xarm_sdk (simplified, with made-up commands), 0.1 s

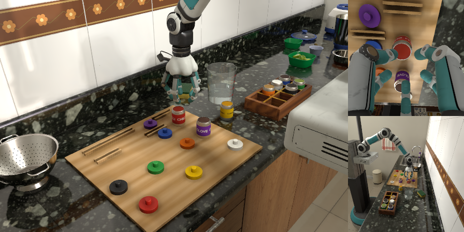R 656 -35 975, 0 0 -100, -78 -62 0, 56, tips 0 -36 147, 34 -11 147, 21 29 147, -21 29 146, -34 -11 147. Base. Camera -30 664 1463, 63 -60 -50, -70 -71 -3
arm.set_servo_cartesian([656.4, -35.0, 975.0, 179.9, 0.1, -51.5])
arm.set_gripper_position(299)
arm.move_thumb(0.0, -35.6, 146.7)
arm.move_index(34.5, -10.7, 146.9)
arm.move_middle(21.1, 28.8, 146.7)
arm.move_ring(-21.4, 28.9, 146.5)
arm.move_little(-33.9, -10.9, 146.8)
base.move(0.0, 0.0, 0.0)

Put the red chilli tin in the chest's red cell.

arm.set_servo_cartesian([666.6, -24.5, 968.0, 180.2, -0.2, -52.7])
arm.set_gripper_position(298)
arm.move_thumb(0.0, -35.0, 146.7)
arm.move_index(34.0, -10.2, 146.8)
arm.move_middle(21.2, 28.9, 146.7)
arm.move_ring(-20.9, 29.4, 146.4)
arm.move_little(-34.0, -10.5, 146.7)
